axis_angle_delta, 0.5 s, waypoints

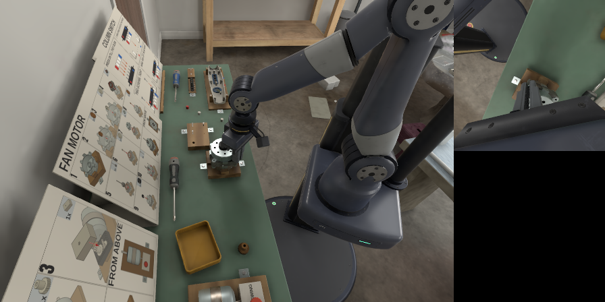R 117 -328 84, 0 0 -100, 96 -28 0, 5. Base. Camera 592 -210 652, -63 -20 -75, -36 93 5

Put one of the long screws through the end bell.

rotation: 0.34 0.11 -0.93 0.5; gripper: 2.0
base: 0.0 0.0 0.0
